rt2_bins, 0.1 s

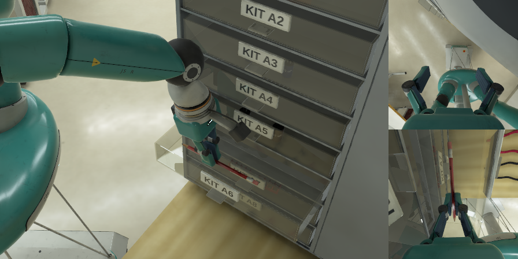R 576 -62 219, 21 5 -98, -57 -80 -16, 6. L 491 124 478, 0 0 -100, 0 -100 0, 96. Camera 572 -626 857, -3 70 -71, 100 3 -1

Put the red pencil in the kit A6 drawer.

0 128 128 127 128 128 128 202 128 128 128 128 128 128 0
